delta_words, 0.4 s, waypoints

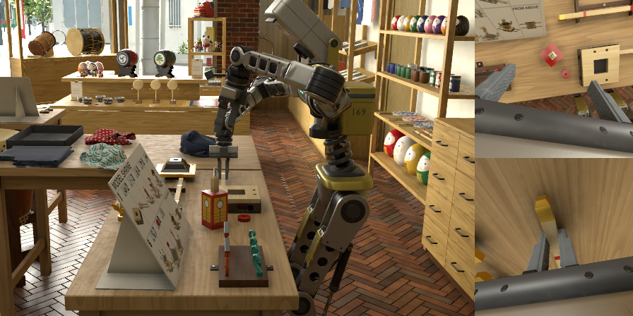R -45 615 2137, 0 96 -28, 100 0 2, 15. L -31 318 1656, -25 97 8, 31 1 95, 110. Base. Camera 640, 0 24 97, 100 -2 0

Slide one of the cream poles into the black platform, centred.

R left 4 down 3 away 102 tipnear 1 close 15 L right 0 B500500500
